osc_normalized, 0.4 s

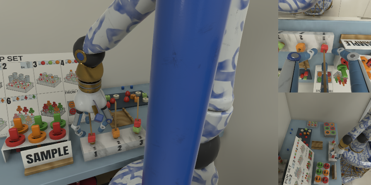R 327 158 100, 21 -1 -98, 47 88 10, 44, tips 0 -30 147, 26 15 147, -26 15 146. Base. Camera -178 248 438, 82 -41 -40, -43 -90 5

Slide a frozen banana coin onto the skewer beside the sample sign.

[-0.003, -0.002, 0.290, 0.000, 0.000, 0.000, 0.37, 0.000, 0.000, 0.000, 0.000, 0.000, 0.000, 0.000, 0.000, 0.000, 0.000, 0.000, 0.000]
